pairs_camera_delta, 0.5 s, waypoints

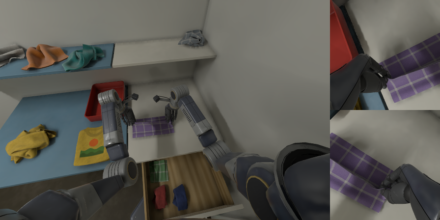R 19 65 749, -7 91 41, -16 -41 90, 0, tips 15 48 122, 22 54 126, 1 51 125, -13 47 122, -28 49 109. L -183 74 728, 29 85 44, 16 41 -90, 0, tips 15 -54 120, 23 -56 127, 4 -40 121, -12 -47 122, -28 -49 110. Base. Head -10 52. Camera 1441, 0 -61 -79

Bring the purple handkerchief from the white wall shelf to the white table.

R: position x=-3 y=-5 z=+16 rotation rx=-2.0 ry=+0.3 rz=-0.2 thumb thumb_x=+6 thumb_y=+34 thumb_z=-21 index index_x=-4 index_y=-25 index_z=-13 middle middle_x=+4 middle_y=-13 middle_z=-6 little little_x=+0 little_y=+0 little_z=+0 | L: position x=-4 y=-5 z=+24 rotation rx=-2.3 ry=+0.1 rz=+0.0 thumb thumb_x=+6 thumb_y=-27 thumb_z=-18 index index_x=-4 index_y=+30 index_z=-14 middle middle_x=+1 middle_y=+4 middle_z=-3 little little_x=+0 little_y=-1 little_z=+0
